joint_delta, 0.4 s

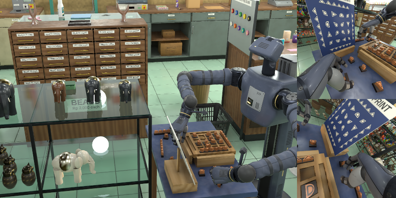R joints 90 24 -92 94 62 -62 51, 594 2 869, 0 1 -100, 90 44 0, 26, tips 15 26 124, 23 67 126, 6 67 126, -10 40 66, -21 39 60. L joints 71 59 -79 67 139 -70 -30, 546 294 839, -43 -55 -72, -79 62 0, 31, tips 15 -15 124, 15 -78 126, 7 -43 74, -10 -40 66, -22 -39 59. Torso joints 578. Camera 1412 1379 1828, -38 -83 -41, -91 42 0

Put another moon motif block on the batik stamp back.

Rt500500500i500500500m500500500r500500500l500500500 L480493503488501506481490t500492499i500509499m500500499r500499500l501500500
